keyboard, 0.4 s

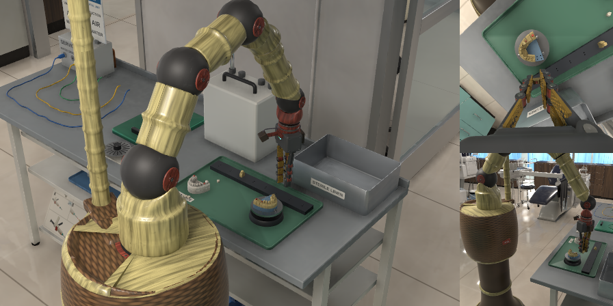R 172 1229 1762, -1 100 -1, -32 1 95, 17. Base. Camera 1355, 0 54 84, 100 0 0

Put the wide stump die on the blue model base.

> a23 s1 e43 x6
